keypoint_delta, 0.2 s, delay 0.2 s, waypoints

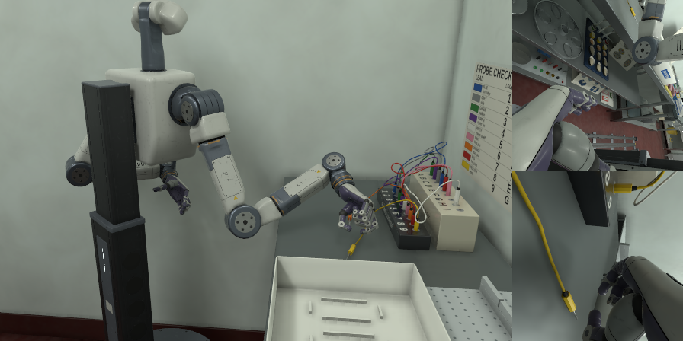R 274 540 1100, -32 64 -69, 91 0 -42, 11, tips 17 28 106, 17 66 108, 6 43 74, -10 40 66, -22 40 60. L -299 576 1449, -24 4 -97, -87 -46 20, 96, tips 15 12 123, 21 -106 124, 4 -106 125, -13 -107 122, -28 -104 102. Base. Camera 591, 0 31 95, 100 -1 0

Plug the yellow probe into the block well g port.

R500505498495500502503500498t500500501i500500500m500500500r500500499l500500500 L500500500500500500500501500 B500500500
